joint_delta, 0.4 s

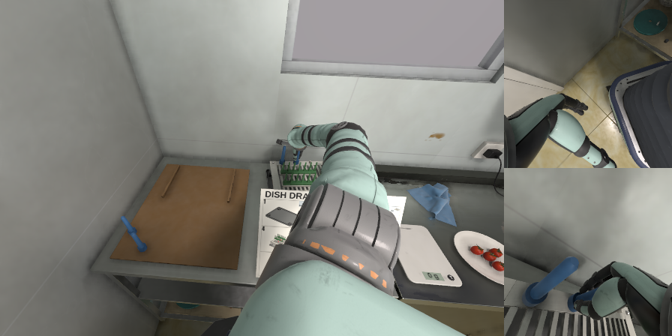R joints 9 85 -46 49 81 -44 86, 245 -822 915, 0 0 -100, 6 -100 0, 11, tips 14 26 104, 18 49 105, 3 50 106. L joints -10 12 -7 45 43 -44 20, 87 275 538, -56 -40 -73, -67 -29 68, 81, tips 13 10 103, 18 -89 104, 3 -90 105. Torso joints 359. Base. Head -58 41. Camera 50 -74 1498, 38 -65 -66, -85 -52 2

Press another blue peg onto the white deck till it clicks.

R501496500495500501497524t499488500i500514500m500513500 L500500500500499500500500t500500500 B500500500
